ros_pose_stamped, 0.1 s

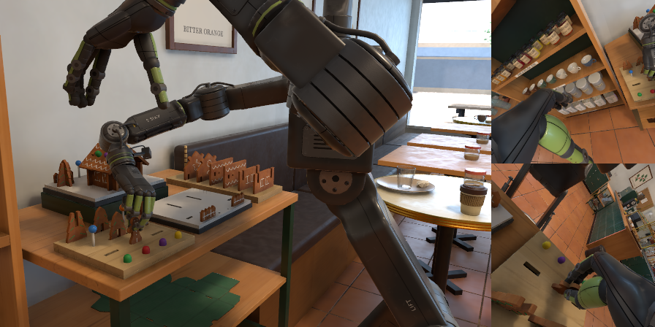R 456 87 867, 9 24 -97, -93 36 0, 5, tips 15 37 125, 24 57 126, 6 57 126, -10 40 66, -22 39 59. L 306 400 1188, 0 0 -100, -100 0 0, 96, tips 15 12 123, 21 -106 124, 4 -106 125, -13 -107 122, -28 -104 102. Base. Camera 11 958 1236, 20 -95 -22, -98 -21 2
right_pose: {position: {x: 0.4558, y: 0.0866, z: 0.8675}, orientation: {x: -0.562, y: 0.817, z: 0.075, w: 0.106}}
right_gripper: {position: 0.0047}
right_thumb: {thumb_x: 0.0148, thumb_y: 0.0370, thumb_z: 0.1253}
right_index: {index_x: 0.0239, index_y: 0.0566, index_z: 0.1260}
right_middle: {middle_x: 0.0063, middle_y: 0.0569, middle_z: 0.1256}
right_ring: {ring_x: -0.0097, ring_y: 0.0403, ring_z: 0.0658}
right_little: {little_x: -0.0215, little_y: 0.0388, little_z: 0.0591}
left_pose: {position: {x: 0.3060, y: 0.4003, z: 1.1876}, orientation: {x: 0.707, y: -0.707, z: 0.000, w: 0.001}}
left_gripper: {position: 0.0960}
left_thumb: {thumb_x: 0.0151, thumb_y: 0.0120, thumb_z: 0.1231}
left_index: {index_x: 0.0211, index_y: -0.1057, index_z: 0.1242}
left_middle: {middle_x: 0.0040, middle_y: -0.1062, middle_z: 0.1253}
left_ring: {ring_x: -0.0125, ring_y: -0.1069, ring_z: 0.1215}
left_little: {little_x: -0.0281, little_y: -0.1044, little_z: 0.1022}
base: {forward: 0.0000, left: 0.0000, turn_left: 0.000}

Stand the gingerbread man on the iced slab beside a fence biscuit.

right_pose: {position: {x: 0.4560, y: 0.0865, z: 0.8668}, orientation: {x: -0.562, y: 0.817, z: 0.074, w: 0.106}}
right_gripper: {position: 0.0000}
right_thumb: {thumb_x: 0.0159, thumb_y: 0.0481, thumb_z: 0.1216}
right_index: {index_x: 0.0233, index_y: 0.0532, index_z: 0.1248}
right_middle: {middle_x: 0.0063, middle_y: 0.0547, middle_z: 0.1243}
right_ring: {ring_x: -0.0098, ring_y: 0.0403, ring_z: 0.0629}
right_little: {little_x: -0.0205, little_y: 0.0398, little_z: 0.0571}
left_pose: {position: {x: 0.3064, y: 0.4004, z: 1.1875}, orientation: {x: 0.707, y: -0.707, z: 0.000, w: 0.001}}
base: {forward: -0.0002, left: -0.0001, turn_left: 0.000}
